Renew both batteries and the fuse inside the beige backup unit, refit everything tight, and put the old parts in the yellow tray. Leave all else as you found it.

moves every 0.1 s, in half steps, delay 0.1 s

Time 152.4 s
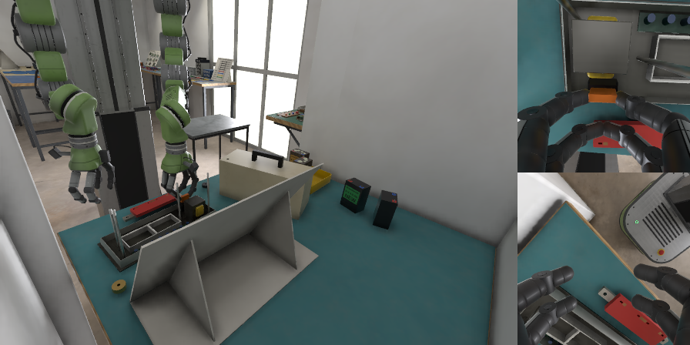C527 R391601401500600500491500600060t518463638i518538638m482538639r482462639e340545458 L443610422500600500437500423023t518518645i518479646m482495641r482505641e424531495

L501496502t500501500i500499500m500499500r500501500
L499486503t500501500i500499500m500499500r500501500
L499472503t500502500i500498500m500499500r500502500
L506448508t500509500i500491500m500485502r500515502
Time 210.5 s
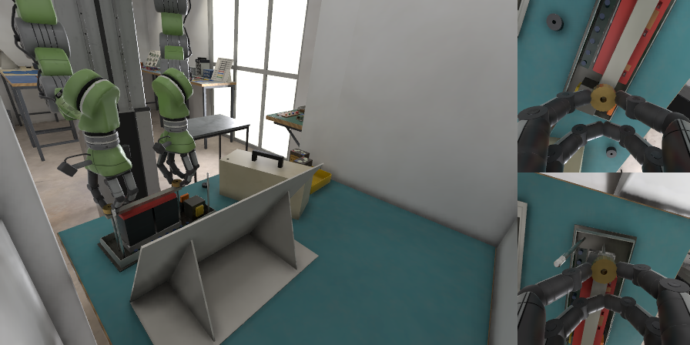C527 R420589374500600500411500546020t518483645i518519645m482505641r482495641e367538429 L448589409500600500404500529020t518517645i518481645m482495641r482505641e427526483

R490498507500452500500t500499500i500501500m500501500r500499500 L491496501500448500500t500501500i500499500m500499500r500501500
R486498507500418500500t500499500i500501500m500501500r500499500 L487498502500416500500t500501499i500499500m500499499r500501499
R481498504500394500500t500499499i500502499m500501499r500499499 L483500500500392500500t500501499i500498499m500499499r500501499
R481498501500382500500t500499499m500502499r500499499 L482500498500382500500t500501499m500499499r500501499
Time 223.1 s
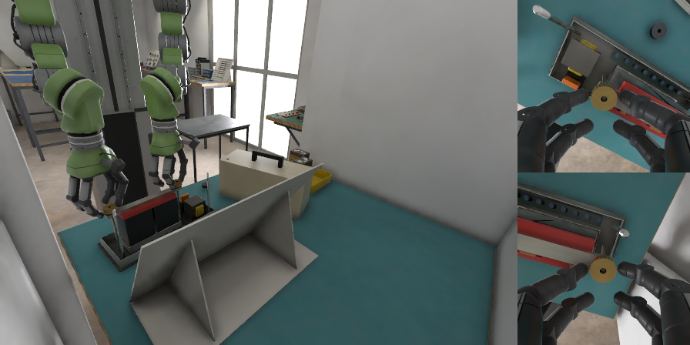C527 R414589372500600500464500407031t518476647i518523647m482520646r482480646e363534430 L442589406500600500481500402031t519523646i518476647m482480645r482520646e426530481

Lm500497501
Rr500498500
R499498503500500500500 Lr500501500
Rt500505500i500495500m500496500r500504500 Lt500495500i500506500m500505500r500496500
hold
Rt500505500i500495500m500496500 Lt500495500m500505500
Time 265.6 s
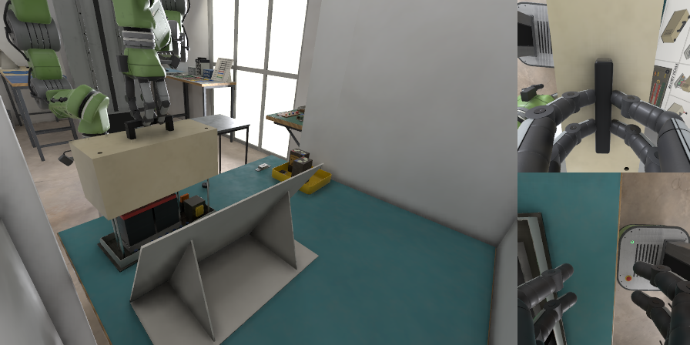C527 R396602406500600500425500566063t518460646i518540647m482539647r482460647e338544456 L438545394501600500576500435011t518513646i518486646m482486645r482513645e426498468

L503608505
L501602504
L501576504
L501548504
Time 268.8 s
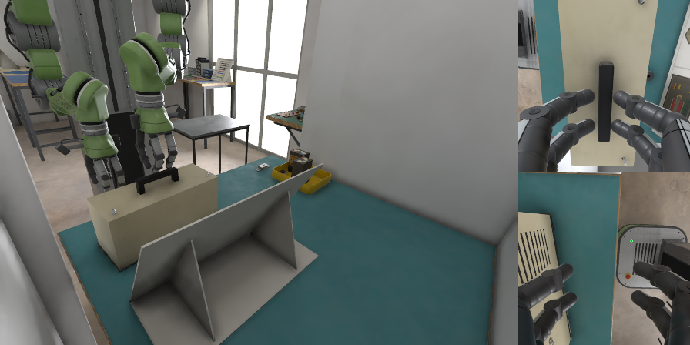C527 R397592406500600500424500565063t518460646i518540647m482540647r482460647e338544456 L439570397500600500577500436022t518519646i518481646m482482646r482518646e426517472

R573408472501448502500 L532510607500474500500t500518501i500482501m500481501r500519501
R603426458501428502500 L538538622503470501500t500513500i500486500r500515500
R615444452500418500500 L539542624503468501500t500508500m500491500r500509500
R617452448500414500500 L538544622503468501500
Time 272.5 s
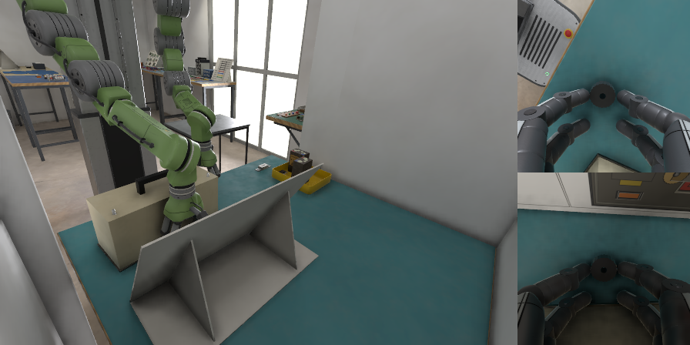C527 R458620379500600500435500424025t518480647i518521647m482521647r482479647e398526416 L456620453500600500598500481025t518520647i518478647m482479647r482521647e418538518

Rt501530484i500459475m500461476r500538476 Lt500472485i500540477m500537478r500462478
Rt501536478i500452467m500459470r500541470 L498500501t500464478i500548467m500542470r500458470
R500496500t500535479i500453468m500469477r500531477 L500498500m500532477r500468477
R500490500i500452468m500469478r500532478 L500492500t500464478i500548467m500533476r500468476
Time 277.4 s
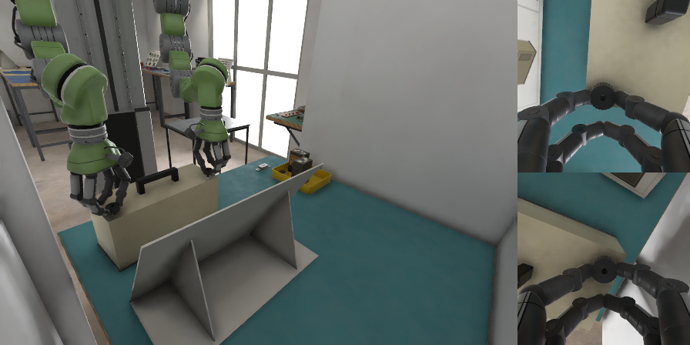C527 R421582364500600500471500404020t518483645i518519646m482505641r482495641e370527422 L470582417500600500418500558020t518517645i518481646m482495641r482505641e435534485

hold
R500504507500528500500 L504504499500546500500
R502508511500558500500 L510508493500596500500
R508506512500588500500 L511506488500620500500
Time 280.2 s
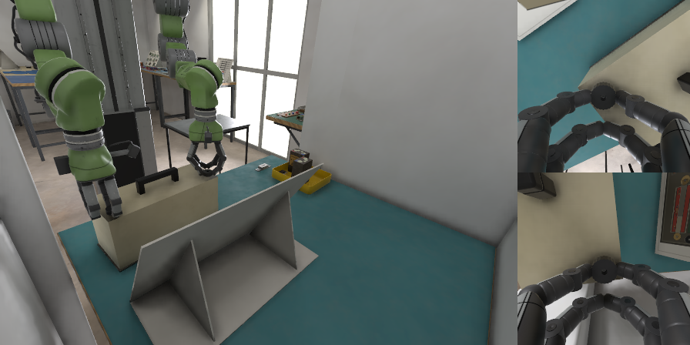C527 R421584360500600499560499420020t518483646i518519646m482505641r482495641e373539418 L467584418500600500401500487021t519517646i518481646m482495642r482505642e432518487

R496502515503576501500
R498500511501542502500 L501500504502504499500
R500500507500516500500
Rt501527486i500460477
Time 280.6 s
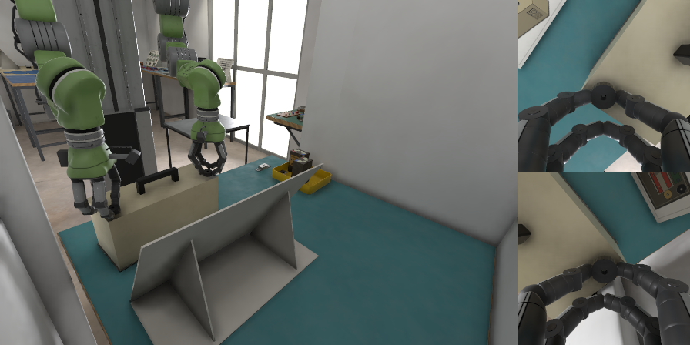C527 R420584362500600500518500402020t518483646i518519646m482505641r482495641e372540419 L468584418500600500400500509021t519518646i518481646m482495642r482505642e433516487

hold
R499500503t501520491i500469485m500482490r500518490 Lt500484494i500524490m500512494r500488494
R499498503501494502500t500507497i500488496m500494497r500507497 L499500503500494500500t500494498i500509497m500504498r500496498
R500496500501482502500t499500500i500500501m500501500r500499500 L499498503500482500500t500501500i500499500m500499500r500501500
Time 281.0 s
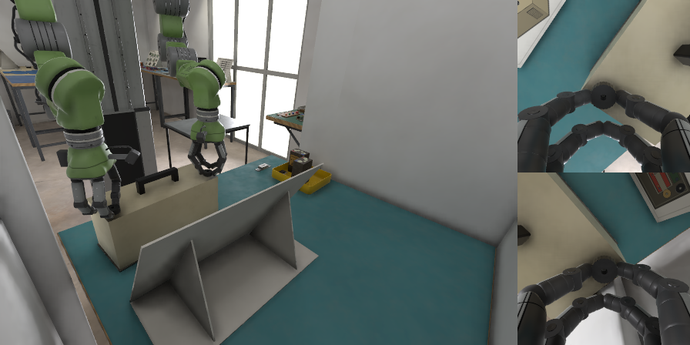C527 R420584362500600500518500402020t518483646i518519646m482505641r482495642e372540419 L468584418500600500400500508021t519518646i518481646m482495642r482505642e433516487

R503498493500448500500t499499500i500501500 L494498502500448500500t500501500i500499500m500499500r500501500
R505498489500414500500t500498500i500501500m500501500r500499500 L488500501500414500500t500501500i500498500m500499500r500501500
R508498487500392500500t500498500i500501500m500501500r500498500e504492492 L485498496500392500500t500501500i500498500m500498500r500502500e496508498
R512498489500382500500t500497500i500502500m500503500r500497500e513488486 L485498493499382498500t500503499i500496500m500493501r500507501
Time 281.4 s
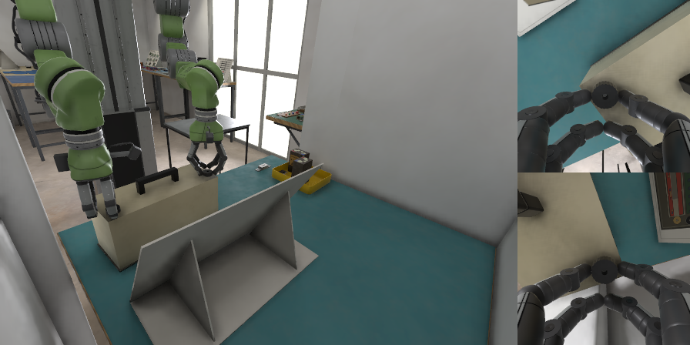C527 R421584360500600500558500418026t518480646i518522647m482507642r482493642e373539418 L466584418500600500406500465027t519522647i518479646m482492642r482507642e433518487

R516498491500378500500i500503499e514488488 L486498487499376498500t500503499i500497500m500489502r500512502
R518498495500376500500t500500499i500502499e515486490 L488498486500374500500t500503499i500499500m500488503r500512503
R517498500500376500500t501500500i500500499m500508502r500493502e513488491 L491498484500376500500t500501500m500490503r500509503
R518498505500376500500t500499500i500499500m500510503r500490503e511488495 L496498483500376500500t500499500r500506502
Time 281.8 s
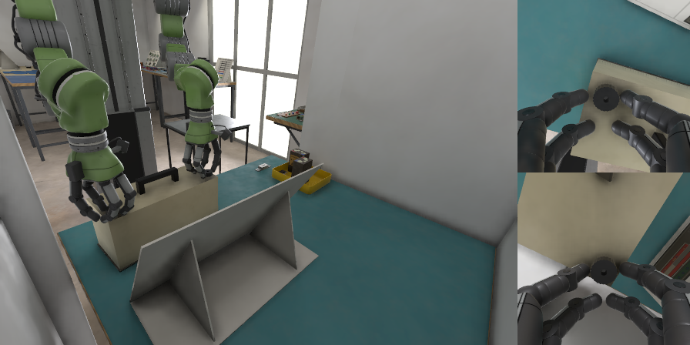C527 R425584358500600500600500492030t518478646i518525646m482510642r482490642e375537416 L464583415500600500468500405033t519525646i518476646m482482645r482519645e432520486

R516498509500376500500t500498501m500511504r500489504 L499498484498376501500
R515498511500376500500m500508503r500492503 L504498485497376499500
R513498515500376500500m500505502 L508500487500376500500m500499500
R510496518500376500500r500497500 L511498488500376500500
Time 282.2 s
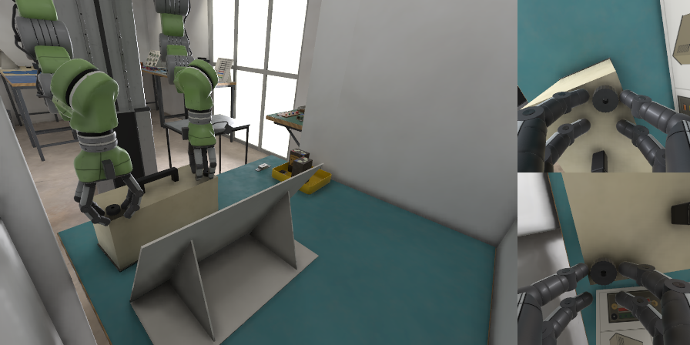C527 R428584359499600500568500573031t518476646i518524646m482521646r482479646e377535416 L464584411500600500553500415032t519524646i518476646m482477646r482523646e433522483

R506498520500378500500r500498500 L516498491500378500500
R503498522502376499500m500501500 L517498496500376500500r500501500
R498498521502376499500 L519498499500376500500
R492498520500376500500 L518498502499376498500
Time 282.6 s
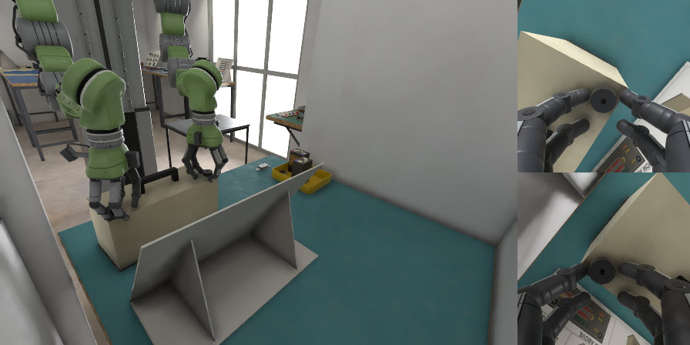C527 R429583363500600500486500599031t518476646i518524646m482523647r482476646e377534418 L467583409500600500599500488032t519524646i518476646m482477646r482523646e435524479

R489498520500378500500 L517500507499378498500
R487498516500378500500 L515500511500378500500
R485500513500376500500 L513498515498376501500
R482500510500376500500 L511498516500376500500
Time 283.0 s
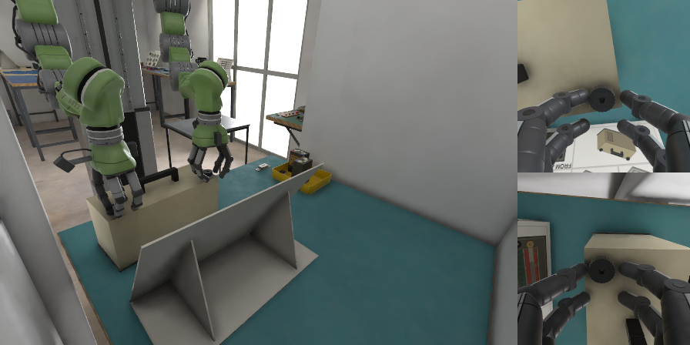C527 R427583366500600500415500552031t518476646i518524646m482523646r482476646e374533421 L471584410500600500572500570032t519524646i518476646m482477646r482524646e436527479

R480498506500376500500 L506500520500376500500
R478498500500378500500 L504498519500378500500
R481500496501384502500 L498500521500384500500
R485498496500398500500 L496500519500398500500
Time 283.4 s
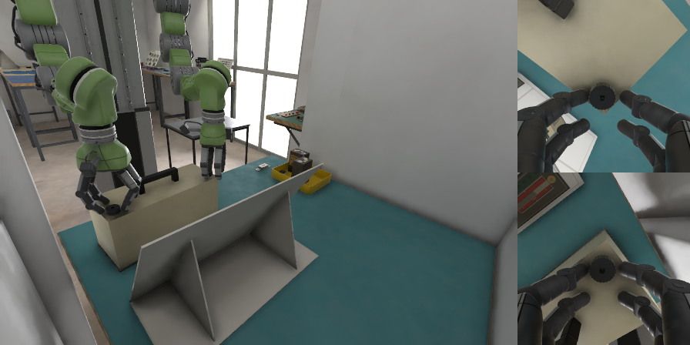C527 R423584367500600500406500467031t518476646i518524646m482523646r482476646e371532423 L472583414500600500492500600032t519524646i518476646m482477646r482524646e437530481

R491498497500438500500 L496500512500436500500
R496500501500476500500e499488498 L499498506500474500500e500504500
hold
hold
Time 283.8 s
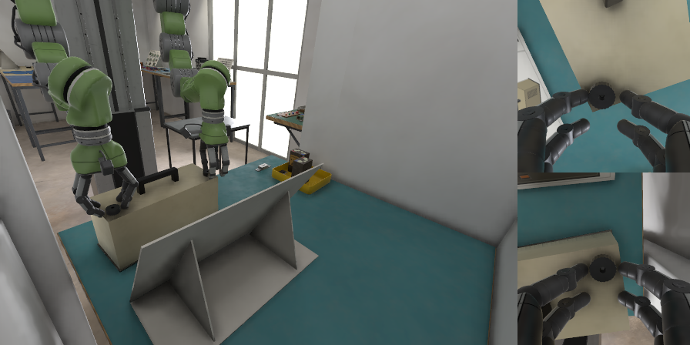C527 R422584366500600500425500434031t518476646i518524646m482523646r482476646e370530423 L472583416500600500454500589032t519524646i518476646m482477646r482524646e436533483

R499498503t500503500i500498500m500497500r500502500 Lt500498500i500502500m500502500r500498500
Rt500505500i500496500m500495500r500504500 Lt500496500i500504500m500504500r500496500
Rr500504500 Li500504500
Rt500505500i500496500m500495500r500504500 Lt500496500i500501500m500504500r500496500
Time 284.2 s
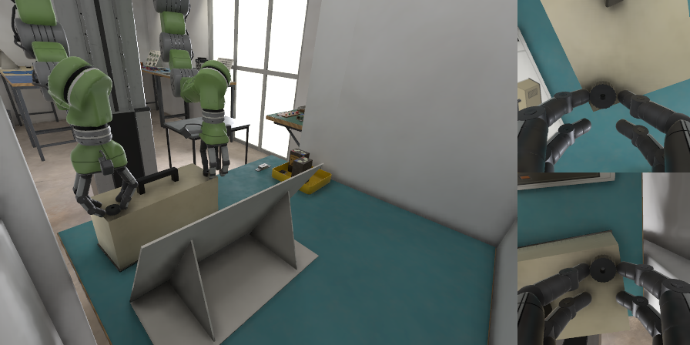C527 R422584366500600500425500434026t518479647i518521646m482520647r482479646e370529423 L472584415500600500455500589027t519521646i518478646m482479646r482522646e436533483

Rt500499500i500501500m500496500r500504500 Lt500496500i500499500m500504500r500496500
Rt500502500i500499500m500499500r500501500 Lt500496501m500504501r500496501
Rt500516494i500479492m500480492r500520492 Lt500495498i500511497m500508497r500491497
Rt500530485i500460478m500463478r500537478 Lt500481491i500532486m500527486r500472486
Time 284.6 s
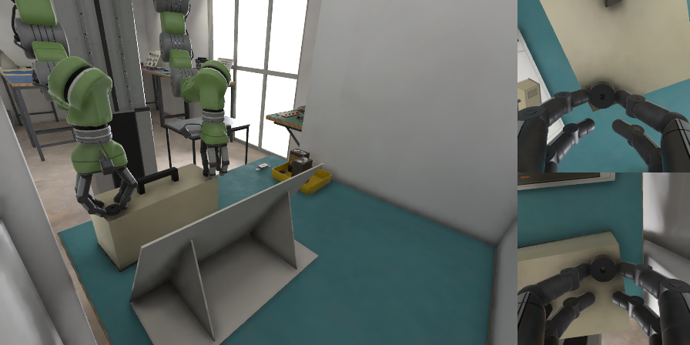C527 R422583366500600500425500434025t518480647i518521646m482516646r482482646e370529423 L472584416500600500455500589025t519518647i518477647m482483647r482517647e436533483

R501498502500508500500t501537477i500452466m500457467r500544468 L500498500500508500500t500469481i500546472m500540472r500459472
R506498505500544500500t501533480i500456471m500470478r500530479 L503498493500546500500i500545472m500532478r500468477
R511498509500586500500t500532483i500457475m500472482r500528483 L503498486500588500500t499469483i500544473m500529481r500472481
R516496506498612501500t500530484i500459476m500474483r500526484 L501498480500612500500t499471484i500544474m500528483r500473482
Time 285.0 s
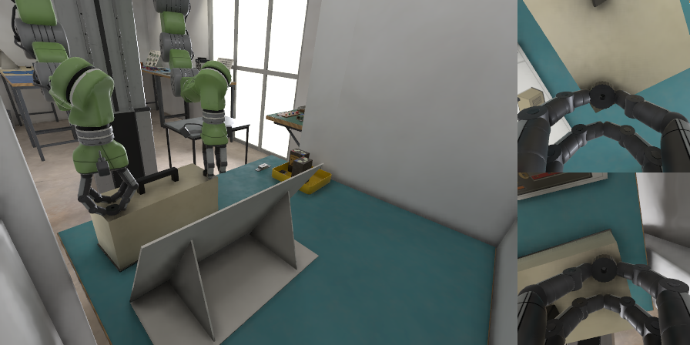C527 R423584367500600500413500451020t519483646i518519646m482504641r482495641e371529423 L472584415500600500475500597020t519516645i518480646m482495640r482505641e436532483

R517498503498620501500t500529485i500459477m500474484 L496498481500620500500m500527483
R517498500499624498500t500528486i500460478m500475484r500524485 L493498483498624501500t500471485i500543475r500473483
R517498496499624498500t500527486i500462479m500476485r500523486 L487498485498624501500t500472485i500542476m500526483r500474483
R513498491500624500500t500527487i500463480m500477486r500522487 L483498490499624498500t500473486i500541477m500525484r500475484
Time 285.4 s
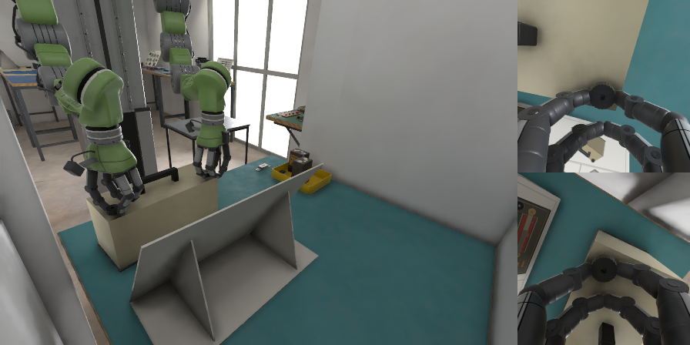C527 R427584367500600500406500535020t518483646i518519646m482505642r482495641e373532422 L472584410499600500558500582020t518516645i518480646m482496641r482505641e437529479

R510498490498624501500t500526488i500464481m500478487r500521488 L481498494499622498500t500474487i500540478m500524485r500476485
R506498488498624501500m500479487 L479498498500624500500i500539479m500523486r500476486
R503498486497624499500t500525488i500465482m500479488r500520489 L480498502500624500500t501475487r500477486
R499498484499624498500i500467484m500480489r500519490 L478498508500624500500t501475488i500538480m500522487
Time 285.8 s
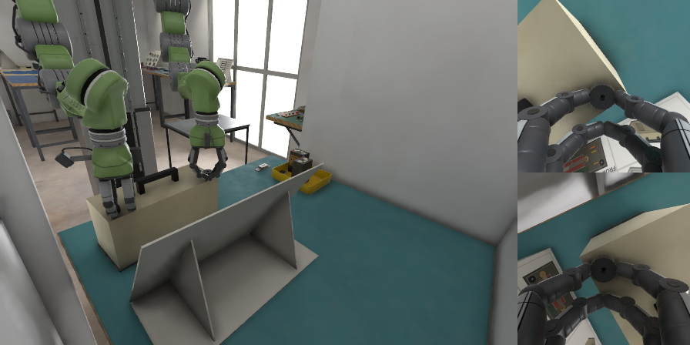C527 R430584364500600500468500595020t518482646i518519646m482505642r482495642e376533419 L468584408500600500600500507020t518516646i518480646m482495641r482505642e436527479

R494498485500624500500t501524489i500468484m500482489r500518490 L482498512500622500500t500476488m500521487r500478487
R491498487500624500500t501523490i500468485m500482490 L484498516500624500500i500537481m500521488
R488498489500624500500i500469485m500483490r500517491 L488498521499624498500t500476489r500479488
R483498493500624500500t500522490i500470486m500484491r500516491 L491498523499624498500t500477489i499536481m500520488
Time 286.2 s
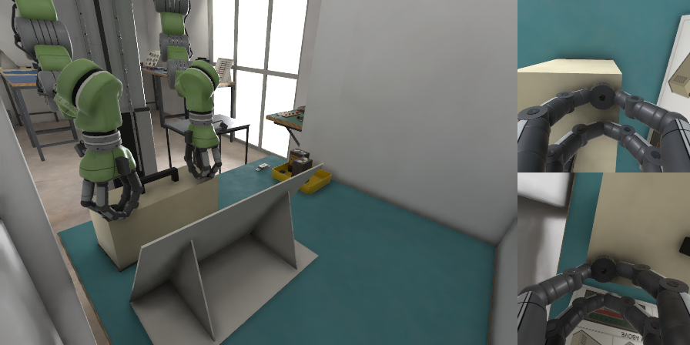C527 R429584360500600500553500585021t518482646i518519646m482505642r482494642e377533417 L464584409499600500568500427020t518516646i518480646m482495641r482505642e434526480

R482498495498624501500r500515492 L495498525502622499500i499536482r500480488
R480498499498624501500t501521491i500471487m500485492 L501498526502622499500i499535483m500519489r500480489
R481498504500624500500 L505500525500624500500t501478490i499534483r500481489
R480498509500624500500 L511498524500624500500m500518490
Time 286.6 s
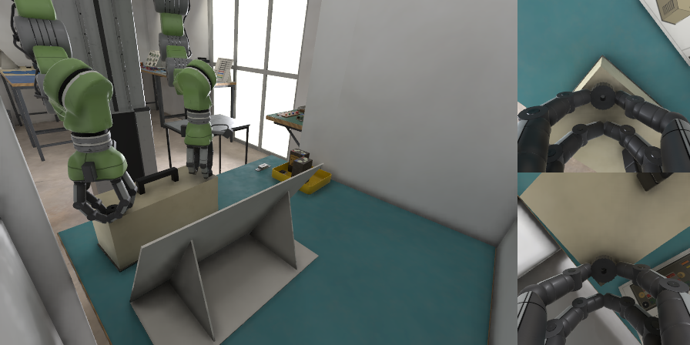C527 R425584357500600499599500512021t518482646i518519646m482505642r482494642e376535416 L463584413500600500486500401020t518517646i518480646m482495642r482505642e432524484

R482498512500624500500t500520491i500472487m500486492r500514493 L515498521499624498500i499533484
R484500516500624500500 L520498518499622498500t500478490i499533484r500481490
R486500519502622499500t500518492i500473488m500488493r500512494 L522498514500622500500i499533484r500482490
R490498521502620499500t501518493i500474489m500488494 L523498509500620500500t500478490i499532484m500517490
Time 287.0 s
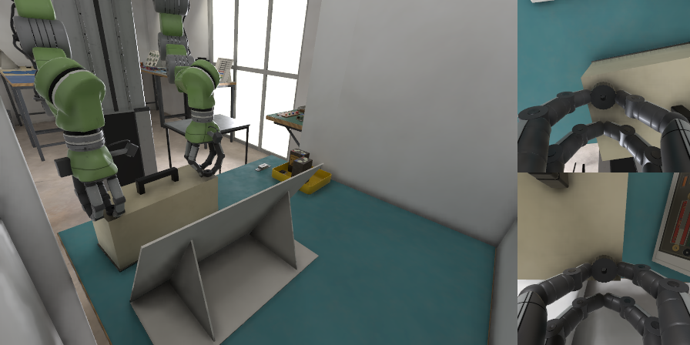C527 R421584359500600499571499430021t518483646i518520646m482505642r482494642e374537417 L465584417500600500414500448021t519517646i518481646m482495642r482505642e432522487

R494500519500606500500t501517493r500511494 L522500504500608500500t500479490i499531485m500517491r500483490
R497498514500566500500m500488494 L516498501499568498500t500479491i499531486m500516492r500483491
R501498509500526500500 L508498502499526498500i499530486
Ri500475489m500489494r500510495
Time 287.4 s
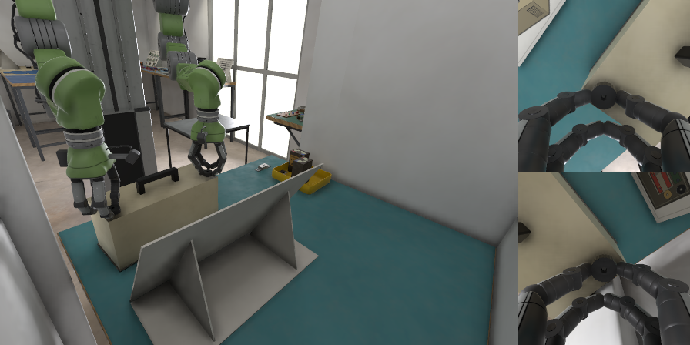C527 R420584362500600499518499402021t518482647i518519646m482505642r482494642e372539419 L468584418500600500400500509021t518518646i518481646m482495642r482505642e433519487

Rt500517493
Rt500513495i500481493m500492496r500508496 Lt500484494i499523491m500512494r500488494
R502498503502492499500t500504499i500493498m500497499r500503499 L503498501500494500500t500494498i500508498m500504498r500496498
R503500501502482499500t500499500i500501500m500501500r500499500 L500500500500482500500t500501500i500499500m500499500r500501500
R504500495500448500500t500499500i500501500m500501500r500499500 L494500499499446498500t500501500i500499500m500499500r500501500
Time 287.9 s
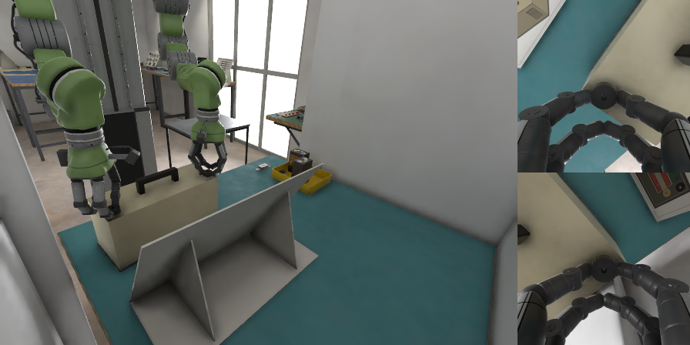C527 R420584362500600500518500402022t518482647i518520647m482505643r482494642e372539419 L468584418500600500400500508022t518519647i518481646m482495642r482506642e433519487

R506498491500414500500t500498500i500501500m500502500r500498500 L487500499499412498500t500501500i500498500m500498500r500501500
R509498489500390500500t500498500i500502500m500502500r500498500 L485498496500388500500t500501500i500498500m500498500r500502500
R512498489500380500500t500495500i500505500m500508501r500492501 L484498494500380500500t500503499i500495500m500493501r500507501
R514498493500376500500i500504500m500512503r500489503 L486498490500376500500t500504499i500496500m500488502r500512502
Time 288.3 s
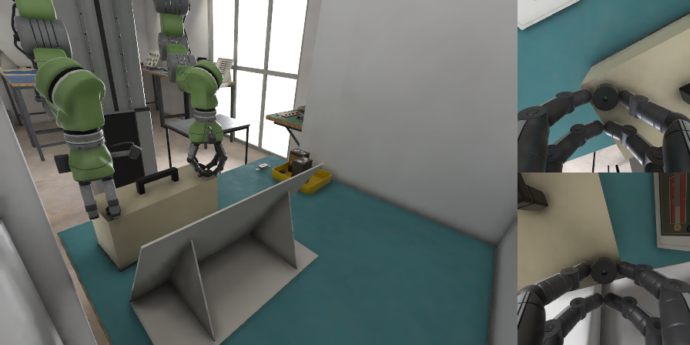C527 R422584360500600500566500425027t518479647i518522647m482508643r482491643e373538418 L466584417500600500411500455027t518522647i518479646m482492643r482508643e432522487

R517498496500376500500t500498500i500502500m500512503r500489503 L488500489500376500500i500499500m500488503r500512503
R517498500500376500500i500498500m500509503r500491503 L493498486500376500500t501500500m500490503r500509503
R518498505500378500500m500506501 L496498483500378500500t500498500i500501500r500506502
R517498507500378500500 L500498483500376500500
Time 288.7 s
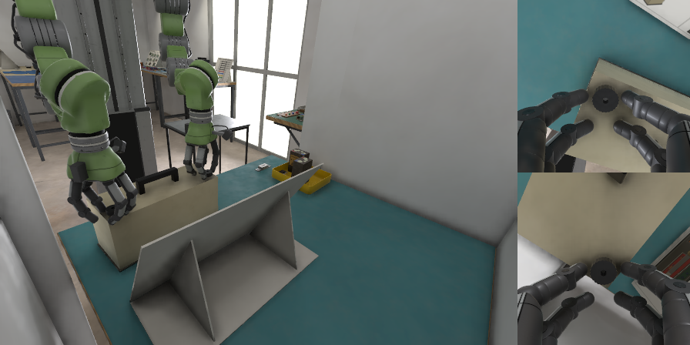C527 R425584358500600500600500504034t518476647i518525647m482520646r482480646e376535416 L464584414500600500478500402033t518526646i518476646m482480645r482520646e432525485

R515498511500376500500m500502500r500498500 L503500483500376500500m500498500
R513498515500376500500 L507498485499378498500
R510498518500376500500 L511498488499376498500m500499500
R506498520500378500500 L514498493498376501500
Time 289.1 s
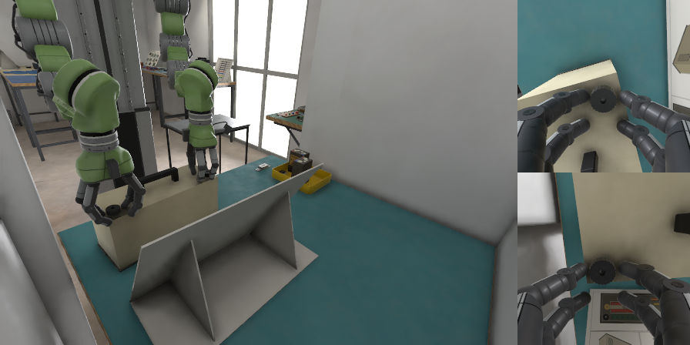C527 R429584360500600500560500580031t518476647i518523647m482523646r482477646e377534416 L464584410500600501562500422031t518524646i518477646m482477646r482523647e434527481

R501498523500378500500 L517498496498376501500
R499498523500376500500 L519498499500376500500
R493498522500376500500 L518498502500376500500
R488498518500376500500 L517500507500376500500
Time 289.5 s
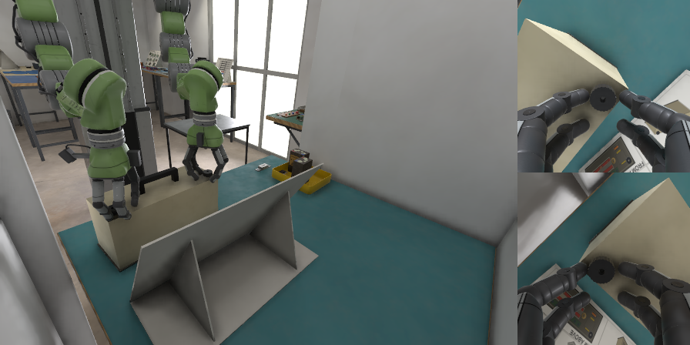C527 R429584364500600500476500597031t518476647i518523647m482523646r482476646e376533419 L468584408500600500600500499031t518524646i518477646m482476646r482523647e436528479

R486498515500376500500 L515498511500378500500
R484500511501376502500 L515498514500376500500
R482500510501376502500 L512498518500376500500
R482498505500378500500 L506500520500378500500
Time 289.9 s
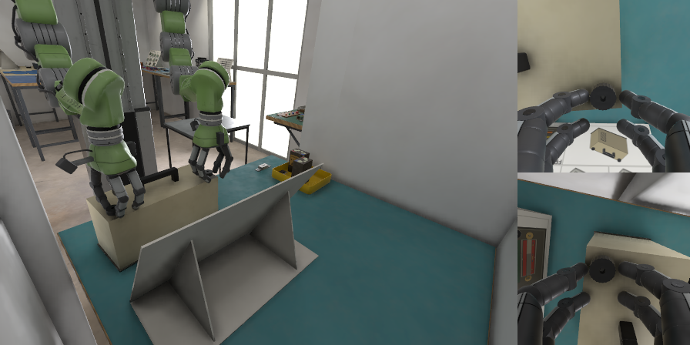C527 R427584367500600500409500542031t518476647i518523647m482523646r482476646e373532422 L471584410500600500563500577031t518524646i518477646m482476646r482523647e437530479

R480498502500378500500 L502500520500378500500
R482498498500384500500 L499500520500384500500
R485498496501398502500 L496498519500396500500
R491498497500438500500 L496498512500436500500
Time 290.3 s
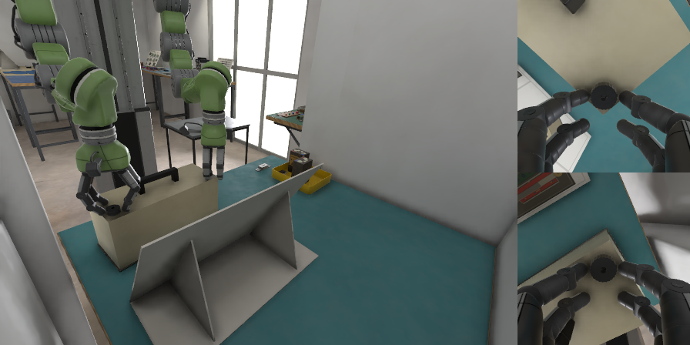C527 R423584367500600500409500458031t518476647i518523647m482523646r482476646e371530423 L472584414500600500482500598031t518524646i518477646m482476646r482523647e437533482

R496500501500476500500 L499500506500476500500
R498500501
hold
Rt500504499i500497499m500498500r500502500 L498498501t500498500i500502500m500502500r500497500
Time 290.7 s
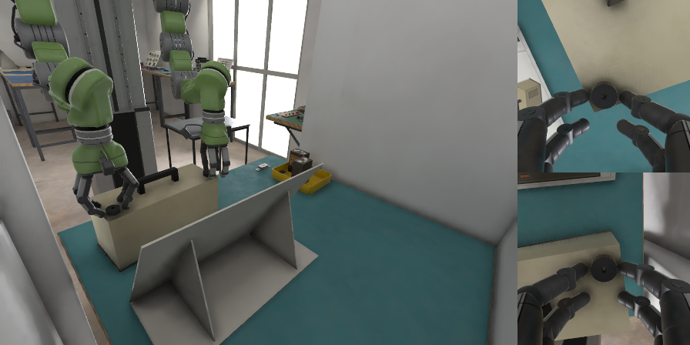C527 R422584366500600500425500434031t518476647i518523647m482523646r482476646e370529423 L472584415500600500455500589031t518524646i518477646m482476646r482523647e436534483

Rt500506499i500494499m500496500r500505500 L498498501500500500500t500496500i500505500m500504500r500495500
Rt500506500i500495500m500496500 Lt500496500m500504500
Rt500504500i500499500m500496500r500505500 Lt500496500i500505500m500504500r500495500
R499498503t500499500i500501500m500496500r500505500 L499498503t500501500i500501500m500504500r500496500
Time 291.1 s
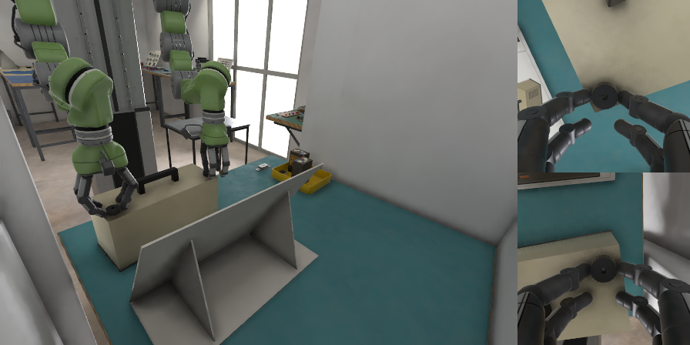C527 R422584366500600500425500434024t518480647i518521647m482520646r482480646e370529423 L472584415500600500455500589025t518521647i518480647m482479646r482520647e436534483

Rt500507497i500489496m500491497r500509497 Lt500499500i500501500m500501500r500499500
Rt500522490i500468485m500472486r500528486 Lt500485494i500522491m500519492r500481491
Rt500534481i500453471m500459472r500541472 Lt500471486i500540477m500536479r500464478
R499496503500508500500t500536478i500451466m500463472r500537472 L498498501500508500500t500463477i500549464m500544467r500456466
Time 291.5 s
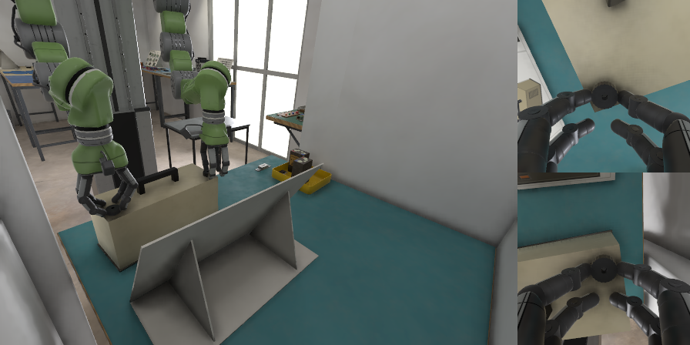C527 R422584366500600500425500434022t518482646i518519646m482509643r482492643e370529423 L472584415500600500455500589023t518520646i518481647m482485645r482513645e436534483

R506496505500544500500t500536479i500452467m500468477r500532476 L499498496500546500500t500465479i500547466m500533476r500467476
R512496506499586498500t500534481i500454470m500470480r500530479 L502496489500588500500t500465480i500548467r500468477
R516496506499612498500t500533482i500455471m500471481r500529480 L499496484500612500500m500532477
R517496503500620500500t501532482i500456472m500472481r500528481 L494496485500620500500t500466481i500548467
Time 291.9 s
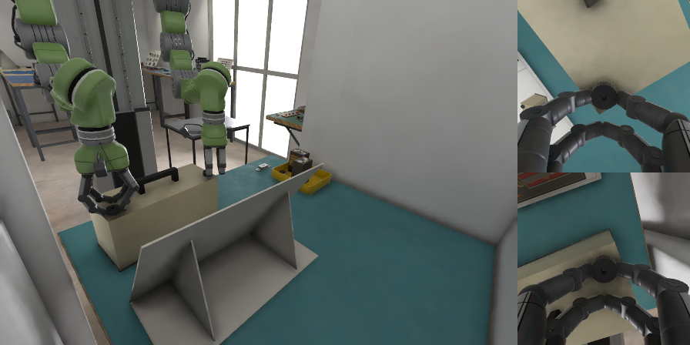C527 R423584367500600500408500460020t518483646i518519646m482505641r482496641e371530423 L472584414500600500485500599020t518518645i518482646m482494641r482504640e437533481

R517496500498622501500t501531483i500457473m500473482r500527482 L490496485500622500500t500467481i500547468m500532478r500469478e501480487
R517496496498624501500t501530484i500458475m500474483r500526483 L486496487500624500500e500480490
R514496493497624499500 L484496491500626500500t500468483i500546470m500531480r500471480e497484492
R509496489497624499500i500459476m500475484r500525484 L482496495500624500500t500469484m500530480e497488495
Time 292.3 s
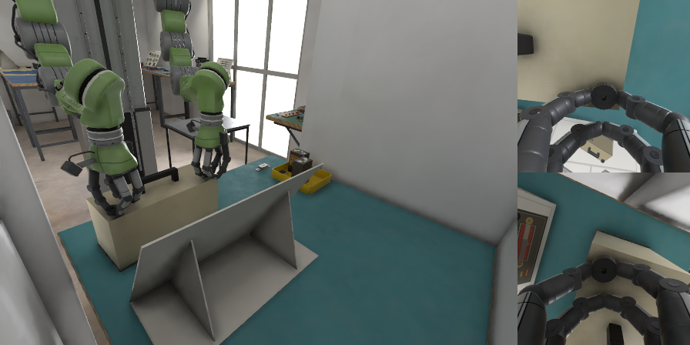C527 R427584367499600500411499545020t518483646i518519646m482505641r482495641e374532422 L471584410500600500566500575020t518517645i518482646m482494641r482503641e437530479

R505496487497624499500t500529485 L480496499500624500500i500545471r500472480e496490498
R503496486500624500500 L481496504500624500500t501470485i500544473m500528481r500473482e493488500
R499496484500624500500 L481496508500624500500t501471485i500542474m500527482r500474482
R494498485498626501500 L482498512500624500500t501472486i500541476m500526484r500475484
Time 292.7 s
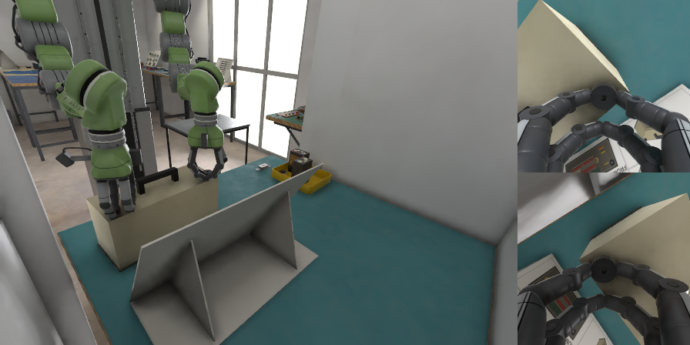C527 R430584363500600500478500598020t518482646i518519646m482505641r482495641e376533419 L467584408500600500600500496020t518518646i518482646m482494642r482504641e435528479

R491498487498624501500i500460477m500476485r500524485 L485498517499624498500t500473487i500540477m500524485r500476485
R488496489498624501500 L488498521501624497500t500474488i500539478r500477486
R484496491500624500500 L491498523502624499500m500523486r500478486
R482498495500624500500 L497498524500624500500t500475488i500538479m500522487r500478487
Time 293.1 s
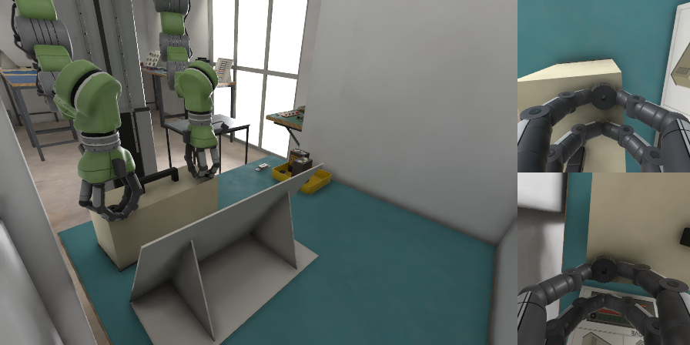C527 R429584359500600500563500578020t518483646i518519646m482505641r482495641e377534416 L464584410500600500560500420020t518518646i518482646m482494642r482504641e433527482

R480498499500624500500t500528486i500460478m500477486 L503498525500624500500i500536480m500521487r500479487
R481496504500624500500 L506498523499624498500t500476489i500536481m500520488r500480488
R481498508500624500500 L510498522499624498500i500535482m500520489r500481489
R481498511500624500500i500461478r500523486 L514498520500624500500t500477489
